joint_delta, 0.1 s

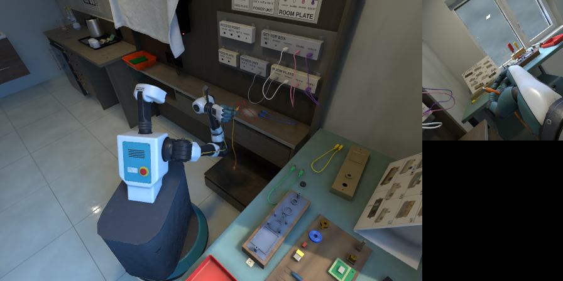R joints 73 24 127 -98 -104 77, 340 -438 957, 15 -98 -12, -94 -18 28, 0, tips 17 36 106, 19 55 107, 7 45 63, -10 43 56, -22 42 51. Torso joints 12. Base. Camera -597 -533 1643, 71 19 -68, 19 -98 -7

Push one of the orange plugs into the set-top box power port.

R507501500501502503501t501508497i502492496r500500500l500500501 B500500500
